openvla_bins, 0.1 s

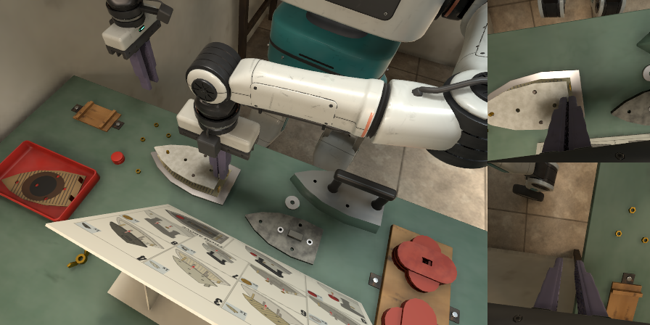R -239 -208 731, -4 52 86, -41 77 -48, 20. L -47 18 598, -4 52 85, 92 36 -18, 2. Base. Camera 580, 4 -52 -86

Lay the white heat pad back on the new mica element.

128 128 128 128 128 128 40 128 129 130 128 128 128 0 128 128 128
